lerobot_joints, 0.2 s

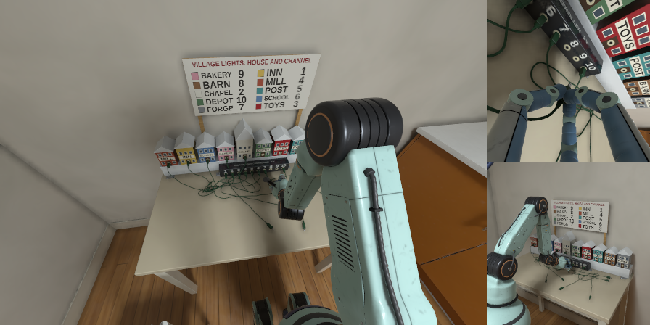R joints -1 33 135 14 -57 60, 512 -44 878, 84 -20 -51, 4 -91 41, 1, tips 0 -12 145, 1 0 140, -11 7 146. Torso joints 253. Base. Camera 54 198 1503, 69 -10 -71, -14 -99 0
{"j1.pos": -0.8, "j2.pos": 32.8, "j3.pos": 135.3, "j4.pos": 14.4, "j5.pos": -56.5, "j6.pos": 60.2, "grip.pos": 1, "thumb_x.pos": 0.0, "thumb_y.pos": -11.8, "thumb_z.pos": 145.1, "index_x.pos": 0.7, "index_y.pos": 0.4, "index_z.pos": 140.1, "middle_x.pos": -10.8, "middle_y.pos": 7.2, "middle_z.pos": 145.7, "t1.pos": 252.8, "forward.pos": 0.0, "left.pos": 0.0, "turn_left.pos": 0.0}

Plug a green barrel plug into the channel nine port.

{"j1.pos": 7.3, "j2.pos": 37.8, "j3.pos": 127.6, "j4.pos": -4.0, "j5.pos": -54.0, "j6.pos": 62.3, "grip.pos": 3, "thumb_x.pos": 0.0, "thumb_y.pos": 5.3, "thumb_z.pos": 134.9, "index_x.pos": -10.1, "index_y.pos": -5.9, "index_z.pos": 131.4, "middle_x.pos": 8.2, "middle_y.pos": -11.3, "middle_z.pos": 129.7, "t1.pos": 252.7, "forward.pos": 0.1, "left.pos": 0.0, "turn_left.pos": 0.0}
